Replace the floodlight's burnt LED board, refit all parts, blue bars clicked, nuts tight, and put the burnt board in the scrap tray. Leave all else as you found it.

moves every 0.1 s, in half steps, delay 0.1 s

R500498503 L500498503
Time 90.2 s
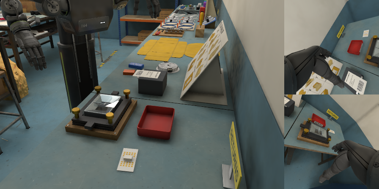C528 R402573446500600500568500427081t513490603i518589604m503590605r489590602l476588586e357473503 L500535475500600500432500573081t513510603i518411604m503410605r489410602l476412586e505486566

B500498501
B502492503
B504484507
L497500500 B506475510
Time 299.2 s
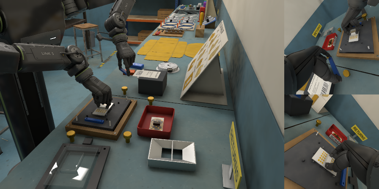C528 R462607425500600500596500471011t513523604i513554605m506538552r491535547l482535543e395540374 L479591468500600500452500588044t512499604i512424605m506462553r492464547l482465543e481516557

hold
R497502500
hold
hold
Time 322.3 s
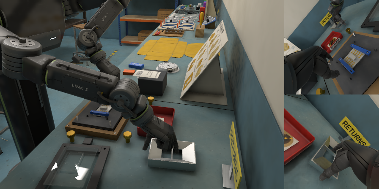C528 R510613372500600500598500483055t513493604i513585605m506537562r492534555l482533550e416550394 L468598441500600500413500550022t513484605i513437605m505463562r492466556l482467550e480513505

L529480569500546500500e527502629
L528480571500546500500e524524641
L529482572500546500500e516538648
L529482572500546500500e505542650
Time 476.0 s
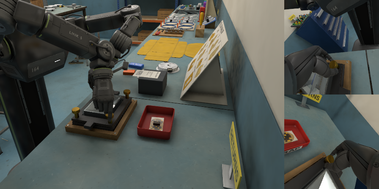C528 R470601401500600500519500402013t513522604i512559606m505538553r492535548l482535543e406519397 L454601451500600500589500545014t512478604i513441605m506462553r492464547l482465543e486545531

R496498501502378499500t500495500i501505499m500499504r500500503l500499501e411564390 L497498500500378500500t500505500i500496500m500501504r500501504l500500502
R496498498499390498500i501503499m500500505r500499503l500498505 L496496498497390500500m500502506r500501503l500502504
R497498497499404498500m500500505l500499503e430558428 L494496499498404501500i499500500m500501506r500502506l501503504e450390484
R499498498500406497500m500500505r500499505e436556442 L495498504498408501500t500501500i500501500m499500505r500501504l500502504e474446488
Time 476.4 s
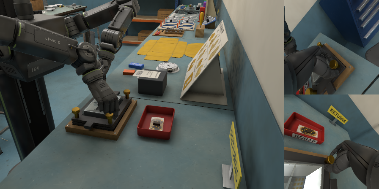C528 R470601401499600500581501441021t513517604i513563605m505537557r492534550l482533546e390528379 L454601451501600501534499594021t512483604i513436606m506464557r492465550l482466546e479524537

R498498501502398499500m500499504l500500501 L495498504500400503500t500501500m499500504r500501504l500500502
R499500498502390499500m500499503 L500498500497390500500l500500502
R500498497502384499500m500500502 L502496496496380498500
R500498497500380497500l501500501e480578470 L501496494496376498500
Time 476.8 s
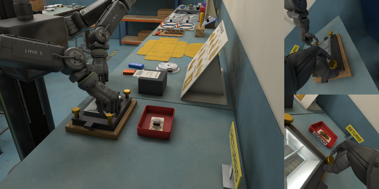C528 R470601402499600500599501488021t513517604i513563605m505536561r492533555l481533547e382534373 L453602452500600502486498599021t512484604i513437606m505464562r492466555l482467549e478523535

R503496497500374497500i500499500l501500501 L502496496497370500500i498498500e473470390
R500500497502366499500r500500501l500500501 L500500497499364498500i498497500e430428363
R500498500504358499500l500500501 L500500500500358497500e401412353
R497498503504354499500l500500501e584554526 L498498501500356497500i500499500e378414360
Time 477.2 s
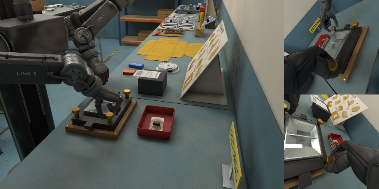C528 R470601401498600498583502556020t513517604i513563605m505537562r492533555l482533548e381546369 L454601451498600500423499564021t512484604i513438605m505464562r492467555l482467549e475519519

R499496506503366497500l500500501 L498496504500368497500e383434384
R499498508503386497500l500500501e592498548 L498498504500386497500i500501500
R501498507502418499500e574466548 L497498503500416500500
R500498503500452500500 L497500503500452500500e493512472
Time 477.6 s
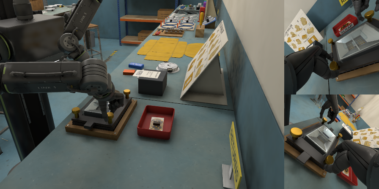C528 R470601401500600501513499599020t513517604i513562605m505537562r492533556l482533549e398551376 L454601451500600500401500486021t512484604i512437605m505464562r492467555l482467549e455507497

hold
hold
L498498501
hold
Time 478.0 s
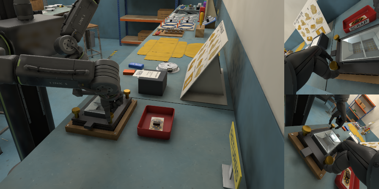C528 R470601401500600501499499600020t513517604i513562605m505537562r492533556l482533550e400548378 L454601451500600500404500472021t512484604i512437605m505464562r492467555l482467549e455509496

Rt500502500i500498500 Lt500497500i500503500
R500498503499504498500t500504500i500496500 L500500503500504500500t500495500i500505500
R498498501499508498500 L500500503500506500500i500505500
Rt499504500i499496500 Lt500496500i500505500
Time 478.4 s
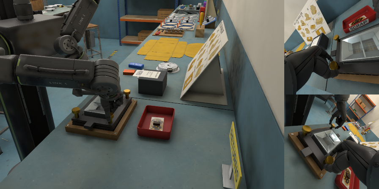C528 R470601401500600500500500600017t513519604i513560605m505537562r492533556l482533550e400548378 L454601451500600500404500473016t512481604i513440605m505464562r492467555l482467549e455509496

Rt499504500i499497500 L500500503500504500500t500496500i500506500
R500500503500504500500i500496500 L500500503500504500500t500496500i500506500
R500500503500512500500t500499500i500496500 L500500503500512500500t500498499i500503499e498494504
R500500503500540500500t500502500i500498500 L500498503500540500500t501493498i502508497m500499499r500500499e497484518
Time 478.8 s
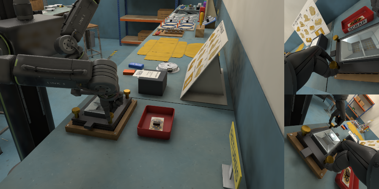C528 R470601401500600500505500600013t512521605i512557605m505537562r492533556l482533550e399548377 L454601451500600500403500477012t512479605i512444606m505464562r492467555l482467549e456508497

R498498501498574501500t501509498i501494498m500500498r500501498l501500499e444474474 L500500503500574500500t501487496i502513495m501500497r500500497l501500498
R498498501498608501500t502515496i502488496m500500497r500500497l501500498 L500498503500606500500t501485496i502514496e540496570
R497498503500628500500t502515496i502486496 L498498501498628501500m500500497e579524601
R498498504502638499500i502485496m500500497r500500498l500500498e426436486 L500498503498636501500m500500497r500500498l501500498
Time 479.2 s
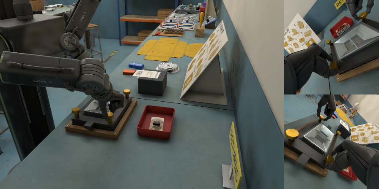C528 R470601401499600499554502584011t512523604i513557605m505537560r492534553l482533548e388542373 L454601451500600501404500528011t513478604i513445605m506464559r492467552l483467548e460507506

R499498506502636499500r500500498l500500498 L500498503498636501500r500500498
R499496506503620497500m500500497r500500498 L498498504499622498500m500500497r500500498l500500498
R498496504502602496500r500500498l501501498e516370572 L498498504499604498500
R495498504502588499500e524398569 L500498503497588500500t500486496m500500497r500500498l500500498
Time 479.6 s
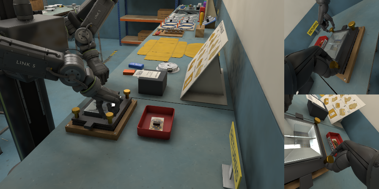C528 R470601401499600500594501534011t511522604i513555605m505537557r492533551l482533546e383531375 L454601451500600501441499581011t514477604i512445605m506463556r492467551l483467546e469511521

R495498504500580500500t504515496i502487496m500500498r500500498l500500498e524436550 L500498503498580501500e522524557
R497498503500574500500e518480522 L500498503500574500500e520524546
R498498501499572498500e515508503 L500498503500570500500t499487496i503515495m500499499r500499499l500499499
R500496503499570498500t504513496m500500498r500501498l500501499e516524492 L500500503500568500500e490486506
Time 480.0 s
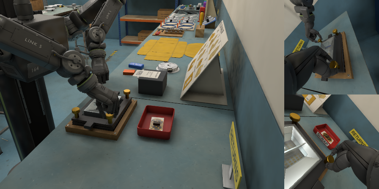C528 R470601401500600501599501484010t512524604i513557605m506537555r492533549l482533544e386518383 L454601451500600501490499599011t514477604i513444605m506463553r492467549l482467544e473515532

R500498503499570498500e522534489 L501498502498568501500e502504506
R500498503497576500500e531540490 L500498500498572501500e546572530
R500498503498582501500e542544494 L500498500498580501500t500488497r499499499l500499499e576636544
R500498503498590501500 L500498503500588503500
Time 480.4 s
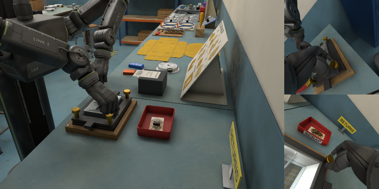C528 R470601401501600501586500450010t512524604i513557605m506537553r492534548l482535543e388522382 L454601451501600501525499597011t513477604i514445605m506463553r492466548l482466543e474516534

R500498503500604503500m500501499r499501499e571506542 L501498504501604502500
R497498503500620503500e590472586 L500498503501620502500
R498498504498622501500e591456612 L498498504500622503500r500499499l500499500
R498498504498612501500t506513497r500501500e581462610 L498498504499612506500
